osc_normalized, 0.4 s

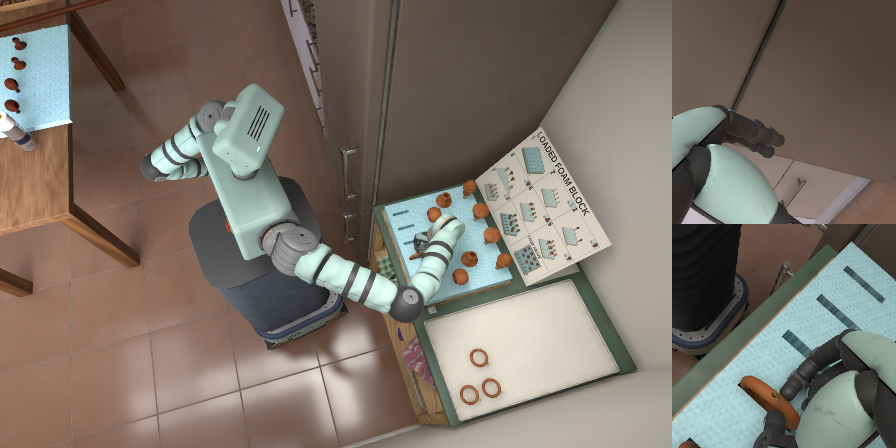R 425 -305 903, -26 -41 -87, 6 90 -44, 5, tips 15 27 90, 15 52 91, 5 37 56. L 83 384 692, 17 29 -94, -98 8 -16, 81, tips 13 10 103, 18 -89 104, 3 -90 105. Base. Camera 9 -649 2216, 15 39 -91, 90 -43 -3

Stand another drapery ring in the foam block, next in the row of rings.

[0.000, 0.000, 0.000, 0.000, 0.000, 0.000, 0.75, 0.000, -0.009, 0.000, 0.001, 0.014, 0.007, 0.000, -0.003, 0.034, 0.000, 0.000, 0.000, 0.000, 0.000, 0.000, -1.00, 0.000, 0.000, 0.000, 0.000, 0.000, 0.000, 0.000, 0.000, 0.000, 0.000, 0.000, 0.000]
